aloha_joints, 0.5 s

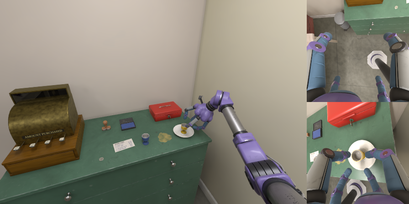R joints 41 38 65 -158 106 -80, 745 -527 111, 47 32 -83, -68 -48 -56, 67, tips 0 -44 179, 43 0 179, 0 43 179, -43 0 179. L joints 39 107 141 -106 117 -40, 345 369 378, 29 11 -95, 67 -73 12, 195, tips 0 110 179, 110 0 179, 0 -110 179, -110 0 179. Camera 106 -31 659, 84 -30 -46, -34 -94 0
[0.675, 1.875, 2.454, -1.854, 2.049, -0.693, 1.00, 0.000, 0.110, 0.179, 0.110, 0.000, 0.179, 0.000, -0.110, 0.179, -0.110, 0.000, 0.179, 0.718, 0.669, 1.140, -2.756, 1.845, -1.401, 0.34, 0.000, -0.044, 0.179, 0.043, 0.000, 0.179, 0.000, 0.043, 0.179, -0.043, 0.000, 0.179]

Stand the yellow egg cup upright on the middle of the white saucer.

[0.675, 1.877, 2.455, -1.853, 2.047, -0.693, 1.00, 0.000, 0.110, 0.179, 0.110, 0.000, 0.179, 0.000, -0.110, 0.179, -0.110, 0.000, 0.179, 0.711, 0.731, 1.200, -2.727, 1.916, -1.401, 0.35, 0.000, -0.044, 0.179, 0.043, 0.000, 0.178, 0.000, 0.044, 0.179, -0.044, 0.000, 0.179]
